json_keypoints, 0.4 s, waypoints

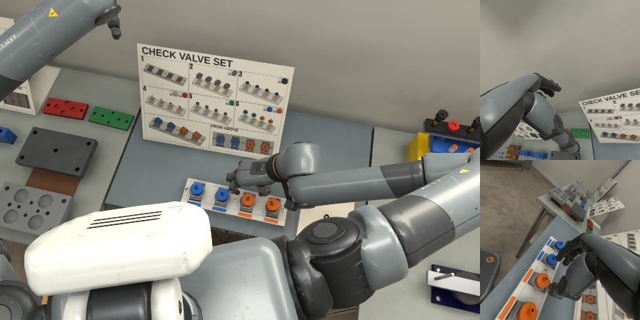R 343 -165 129, 0 1 -100, 42 91 1, 46, tips 16 15 123, 26 78 125, 6 78 124, -13 40 67. L 624 47 506, 0 0 -100, -100 0 0, 96, tips 17 13 122, 29 -106 123, 6 -107 125, -18 -107 121. Camera 24 -73 1032, 41 -9 -91, -21 -98 0
{"right": {"points": [342.9, -166.2, 249.0, 328.9, -195.6, 128.8, 356.4, -135.3, 129.1], "thumb": [16.5, 15.2, 123.5], "index": [26.3, 77.7, 124.8], "middle": [5.6, 78.4, 124.1], "ring": [-13.1, 40.2, 66.8]}, "left": {"points": [624.4, 47.1, 625.9, 566.3, 47.2, 505.9, 682.3, 47.1, 505.8], "thumb": [16.9, 12.6, 122.0], "index": [29.1, -106.0, 123.5], "middle": [5.6, -106.9, 124.6], "ring": [-18.0, -107.0, 121.0]}}

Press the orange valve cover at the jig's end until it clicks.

{"right": {"points": [316.3, -227.7, 209.4, 301.8, -258.2, 89.5, 329.5, -197.6, 89.2], "thumb": [16.5, 15.3, 123.5], "index": [26.4, 77.5, 124.8], "middle": [5.6, 78.2, 124.1], "ring": [-13.1, 40.2, 66.9]}, "left": {"points": [624.5, 47.3, 626.1, 566.5, 47.4, 506.1, 682.5, 47.3, 506.1]}}
